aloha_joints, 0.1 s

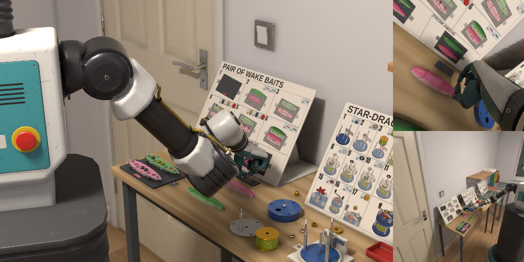R joints 3 40 78 6 -64 65, 404 -593 43, 1 0 -100, 45 -89 0, 1, tips 18 35 106, 19 57 108, 7 44 64, -10 42 57, -22 41 52. Torso joints 443. Base. Camera -1116 -117 837, 91 -19 -38, -22 -98 -2
[0.050, 0.693, 1.363, 0.113, -1.123, 1.135, 0.01, 0.018, 0.035, 0.106, 0.019, 0.057, 0.108, 0.007, 0.044, 0.064, -0.010, 0.042, 0.057, -0.022, 0.041, 0.052, 0.443, 0.000, 0.000, 0.000]

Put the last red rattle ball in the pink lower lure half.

[0.131, 0.554, 1.386, -0.027, -1.216, 1.126, 0.00, 0.018, 0.038, 0.104, 0.019, 0.053, 0.106, 0.007, 0.045, 0.064, -0.010, 0.042, 0.056, -0.022, 0.042, 0.051, 0.443, 0.000, 0.000, 0.000]
